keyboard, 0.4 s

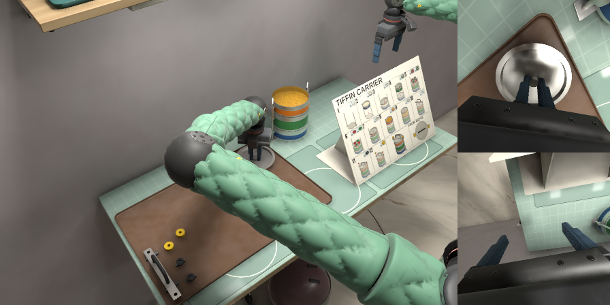R 528 706 1276, 0 100 0, -79 0 -62, 110. L 25 925 994, 0 100 0, 97 0 -23, 17. Base. Camera 946, -5 67 74, 100 8 0

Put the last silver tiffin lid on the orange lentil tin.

L> d7 r69 w8 q2 x17
